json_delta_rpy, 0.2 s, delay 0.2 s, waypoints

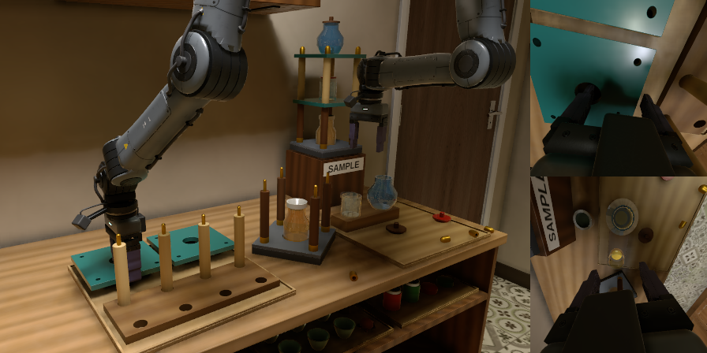R 301 -300 1047, 0 0 -100, -95 -31 0, 72. L 324 395 842, 0 0 -100, -100 -7 0, 85. Base. Camera -561 603 1292, 81 -52 -27, -54 -84 1

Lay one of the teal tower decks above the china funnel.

{"right": {"position": {"x": -0.3, "y": -0.1, "z": 0.2}, "rotation": {"roll": 0.1, "pitch": 0.0, "yaw": 0.4}}, "left": {"position": {"x": -0.1, "y": -0.1, "z": -2.9}, "rotation": {"roll": 0.0, "pitch": 0.1, "yaw": -0.7}}, "base": {"forward": 0.0, "left": -0.2, "turn_left": 0.0}}
